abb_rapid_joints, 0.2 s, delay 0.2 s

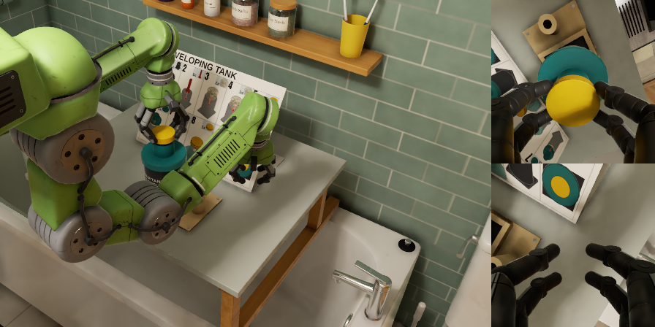R joints 12 -6 56 64 57 -124 94, 574 -243 130, 29 18 -94, 53 -85 0, 27, tips 19 -21 146, 18 22 146, -18 21 146, -18 -22 146. L joints -29 2 87 23 59 -147 58, 497 -28 211, 0 0 -100, -87 50 0, 43, tips 18 29 146, 18 -29 146, -18 -29 146, -18 30 146. Torso joints 782. Base. Camera -314 -737 973, 68 39 -62, 53 -85 5
T_ROB_R: MoveAbsJ [12.1,-5.7,56.2,64.4,57.1,-124.0,93.7], vmax, fine, tool0;
T_ROB_R: g_MoveTo 27.4;
T_ROB_R: Set_thumb [18.8,-21.5,146.4];
T_ROB_R: Set_index [18.4,21.9,146.3];
T_ROB_R: Set_middle [-18.4,21.4,146.5];
T_ROB_R: Set_ring [-18.4,-21.8,146.5];
T_ROB_L: MoveAbsJ [-28.5,2.3,86.6,23.1,59.0,-146.6,57.8], vmax, fine, tool0;
T_ROB_L: g_MoveTo 42.5;
T_ROB_L: Set_thumb [18.2,29.1,145.8];
T_ROB_L: Set_index [18.4,-29.4,145.7];
T_ROB_L: Set_middle [-18.4,-29.3,145.6];
T_ROB_L: Set_ring [-18.4,29.6,145.8];
Set_torso [781.8];
Set_base [0.0,0.0,0.0];

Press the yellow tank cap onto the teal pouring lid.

T_ROB_R: g_MoveTo 27.1;
T_ROB_R: Set_thumb [18.8,-21.6,146.4];
T_ROB_R: Set_index [18.4,22.0,146.3];
T_ROB_R: Set_middle [-18.4,20.9,146.5];
T_ROB_R: Set_ring [-18.4,-22.0,146.2];
T_ROB_L: MoveAbsJ [-28.5,1.4,85.4,24.6,58.0,-145.4,56.4], vmax, fine, tool0;
T_ROB_L: g_MoveTo 27.5;
T_ROB_L: Set_thumb [17.3,8.7,139.5];
T_ROB_L: Set_index [21.4,1.6,134.7];
T_ROB_L: Set_middle [-15.4,1.8,134.6];
T_ROB_L: Set_ring [-15.4,-2.5,133.8];
Set_base [-0.1,0.0,0.0];
